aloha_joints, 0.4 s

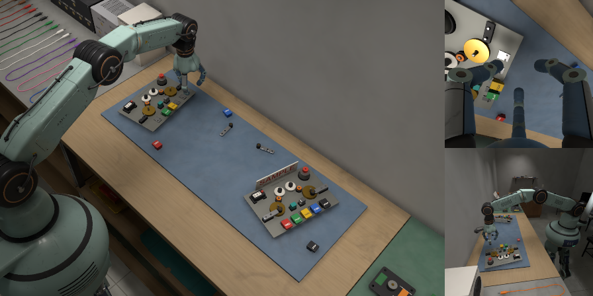R joints 82 65 43 4 68 93, 81 -701 948, -2 -5 -100, -100 -7 3, 53, tips 0 -34 147, 30 17 147, -30 17 147. Torso joints 310. Base. Camera -849 116 2085, 43 -47 -77, -72 -70 2
[1.433, 1.136, 0.758, 0.065, 1.193, 1.615, 0.37, 0.000, -0.034, 0.147, 0.030, 0.017, 0.147, -0.030, 0.017, 0.147, 0.310, 0.000, 0.000, 0.000]

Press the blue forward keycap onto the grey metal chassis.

[1.543, 1.186, 0.682, 0.043, 1.171, 0.731, 0.37, 0.000, -0.034, 0.147, 0.030, 0.017, 0.147, -0.030, 0.017, 0.147, 0.310, 0.000, 0.000, 0.000]
